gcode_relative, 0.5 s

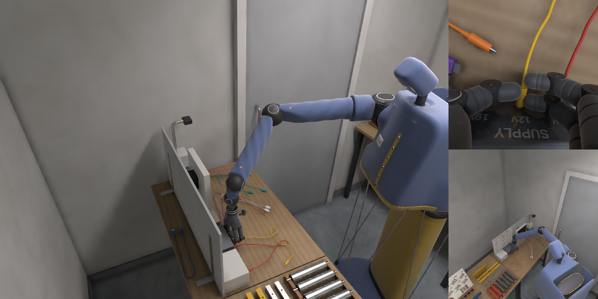R 881 69 35, -1 15 -99, -48 87 13, 2, tips 0 -14 158, 15 10 159, -15 11 160. Base. Camera 956 1218 1389, -3 -83 -56, -100 6 -3

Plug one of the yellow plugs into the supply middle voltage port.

G91 G1 X9.7 Y3.1 Z1.1 A0.0 B0.0 C0.0 S0.0
